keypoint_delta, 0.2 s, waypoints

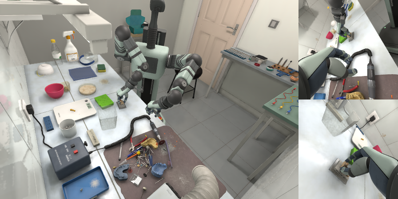R -105 687 804, -2 100 -2, -90 -2 -43, 9, tips 13 25 105, 13 55 105, 5 38 52, -8 36 47. L 89 614 637, 0 100 0, 87 1 -49, 24, tips 12 -21 105, 20 -58 105, 5 -58 105, -8 -34 55. Base. Camera 728, 7 62 78, 99 -11 0

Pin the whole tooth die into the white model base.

R499502501493501495509501503t501510497i502491498m500500500r500500500 L500500500496500503504500498t500500500i500499500m500500500r500500500 B500500500
